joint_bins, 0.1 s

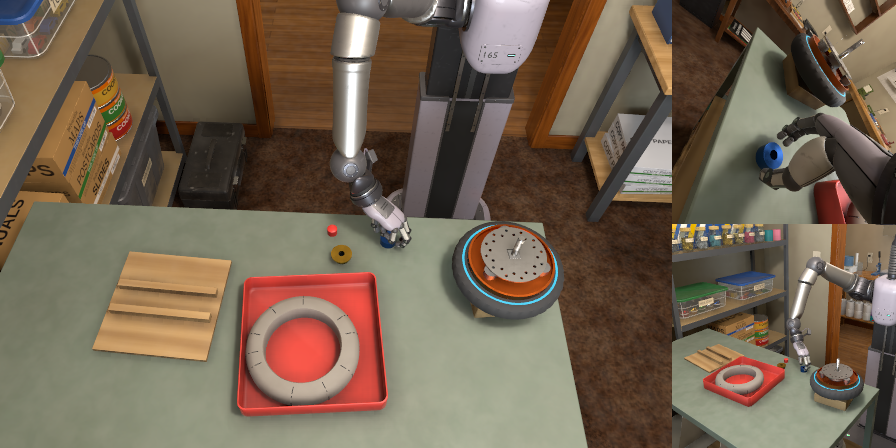R joints 129 30 -6 100 49 -32 -132, 468 -228 28, 0 0 -100, 51 86 0, 44, tips 12 11 104, 20 68 105, 5 68 105, -8 34 55. Torso joints 831. Base. Camera 1128 -301 984, -58 -3 -81, -5 100 0

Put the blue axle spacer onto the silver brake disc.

128 128 128 128 128 128 128 139 128 128 128 128 128 128 128 128 128 128 128 128 128 128 128 128
